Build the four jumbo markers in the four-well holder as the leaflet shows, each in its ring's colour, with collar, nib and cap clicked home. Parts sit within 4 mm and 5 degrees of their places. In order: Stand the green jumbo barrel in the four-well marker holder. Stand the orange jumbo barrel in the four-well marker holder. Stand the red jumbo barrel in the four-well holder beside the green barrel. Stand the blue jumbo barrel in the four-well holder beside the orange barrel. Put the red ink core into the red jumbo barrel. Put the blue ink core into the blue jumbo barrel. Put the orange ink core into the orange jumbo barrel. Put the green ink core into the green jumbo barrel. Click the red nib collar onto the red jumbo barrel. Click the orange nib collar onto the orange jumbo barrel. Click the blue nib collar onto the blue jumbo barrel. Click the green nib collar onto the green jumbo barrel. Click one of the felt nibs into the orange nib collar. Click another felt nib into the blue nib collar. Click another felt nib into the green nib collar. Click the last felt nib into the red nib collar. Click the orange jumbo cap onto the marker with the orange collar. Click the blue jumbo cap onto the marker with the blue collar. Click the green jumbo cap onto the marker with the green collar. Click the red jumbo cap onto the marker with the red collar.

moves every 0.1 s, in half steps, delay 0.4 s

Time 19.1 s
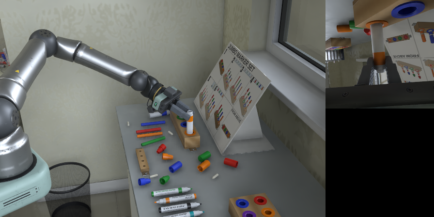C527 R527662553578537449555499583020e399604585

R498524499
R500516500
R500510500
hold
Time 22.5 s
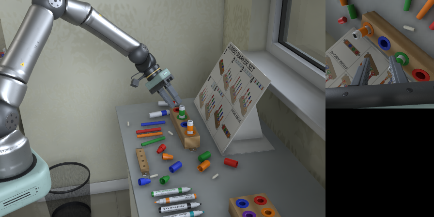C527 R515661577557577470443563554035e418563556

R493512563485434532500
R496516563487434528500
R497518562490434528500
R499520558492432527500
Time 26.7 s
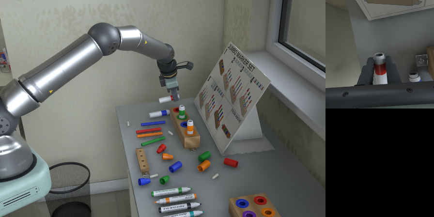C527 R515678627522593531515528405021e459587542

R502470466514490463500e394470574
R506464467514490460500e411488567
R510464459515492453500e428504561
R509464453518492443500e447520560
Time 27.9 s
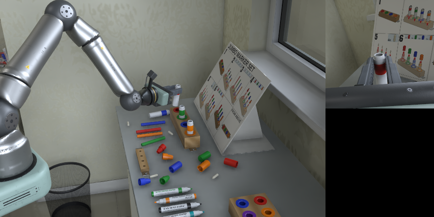C527 R518657601574510567567505426021e423574564

hold
hold
R500504500
R502508501500498500500
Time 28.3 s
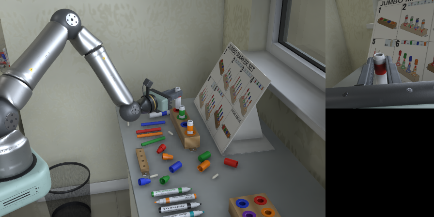C527 R518658599575500566566500425021e425583569

R502512501
R500514500
R500516500
R500522500
R500528500
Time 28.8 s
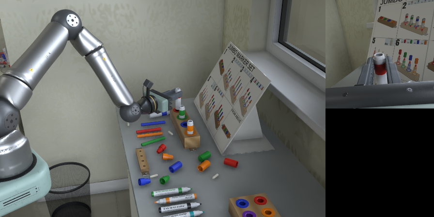C527 R518659599574500567567500426021e426583569

R500530500
R500530500
R500524500
R500516500
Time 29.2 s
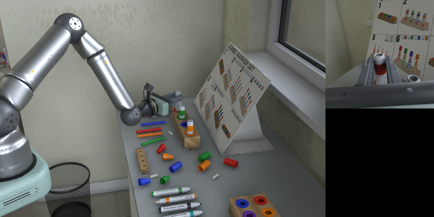C527 R518662599574500567567500426021e427587570

R501510498
hold
hold
R500502500500500500514
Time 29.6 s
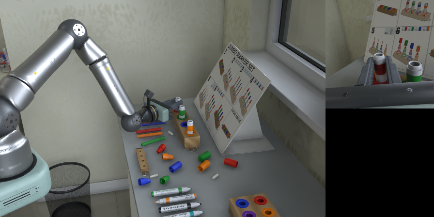C527 R518669599574500567567500426021e429592572

hold
R500502500
hold
hold
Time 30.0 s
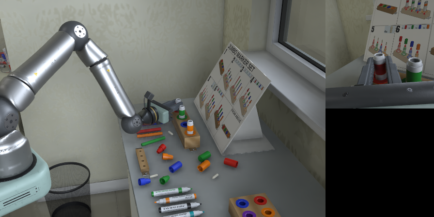C527 R518670599574500567567500426021e429593572

hold
hold
R491490492497500503500
R480480487497502507500
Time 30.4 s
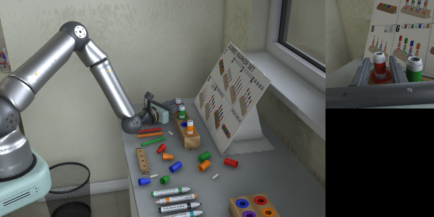C527 R518671599574500567567500426035e429594573

R474476487485504522500
R472480490474506538500
R473488496471508546500e455388444
R478500505468510546500e466406440
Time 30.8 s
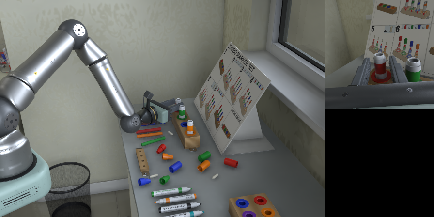C527 R517669598574502567567500426035e428592572

R482508513468510546500
R483512517468512546494
R487516520468512543500
R485520522469512542500
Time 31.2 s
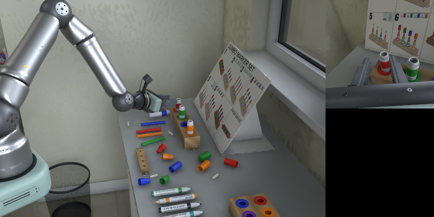C527 R511666597573534560562505422035e420572564

R490522522469512542500
R491522524467512541500
R492522522467514541500e575530480
R491526524466514542500
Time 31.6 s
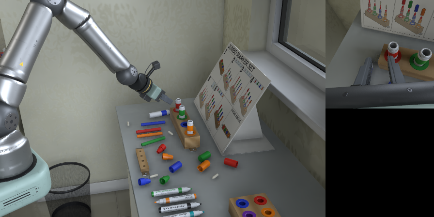C527 R507669601559569541553505415029e418560553

R490528522466514542500
R492526517466514542500
R493524515471512536500
R496524512476510527500
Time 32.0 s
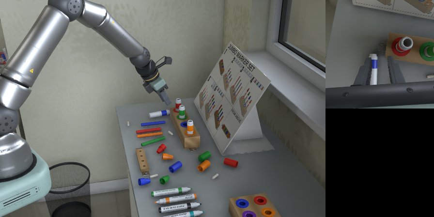C527 R505673607537591517543499410029e433562545

R498518506485506516500
R499512502
hold
R500502500
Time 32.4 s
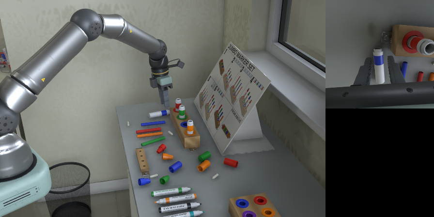C527 R504679611509599492536489407029e445579552

hold
hold
R501510498
R501522498500502500500
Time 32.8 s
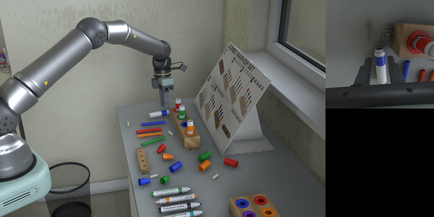C527 R504681611505599487535486407029e448587555

R501526496
R501524496
R501520498
R501514498
R501508498
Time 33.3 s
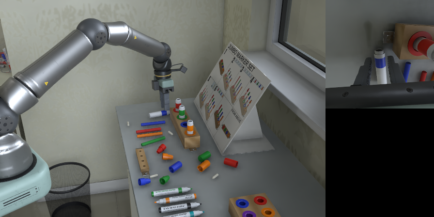C527 R504684611504599487535486407029e448588556

hold
R500502500
R500500500500500500471
hold
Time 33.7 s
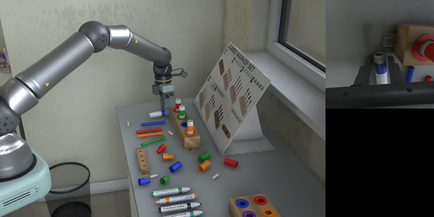C527 R504688610504599487534486407029e449590556

hold
hold
hold
hold
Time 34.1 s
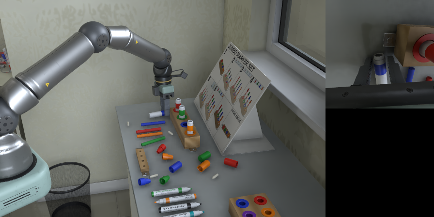C527 R504689610504599487534486407021e449590556

R500484500
R501466498498502496500
R506440489497506482500
R510422478492512465500
R516418464489520450500
R525428453490522438500
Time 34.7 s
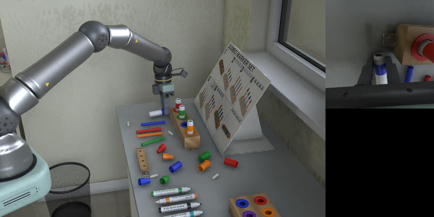C527 R504687610504599487534486407021e449589556

R532438441493522433500e398450526
R534446432495522432500
R535458431498518435500
R533466429502514437500
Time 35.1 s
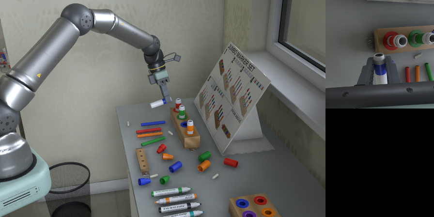C527 R507670604532592479517473405021e438576556

R531476435503512441500
R528484443504510444500
R526490449505506445500e413600579
R522492453505504445500
